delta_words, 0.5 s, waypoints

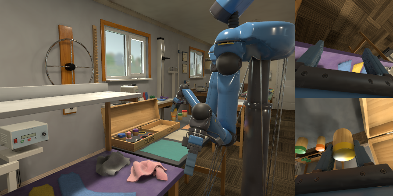R 235 306 1703, -31 89 34, -73 1 -69, 47. L 149 347 684, -28 91 -32, -18 -37 -91, 94. Base. Camera 441, 0 12 99, 100 1 0

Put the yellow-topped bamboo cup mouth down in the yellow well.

R left 122 down 3 near 154 tipnear 1 ccw 28 close 8 L right 0 B500500500
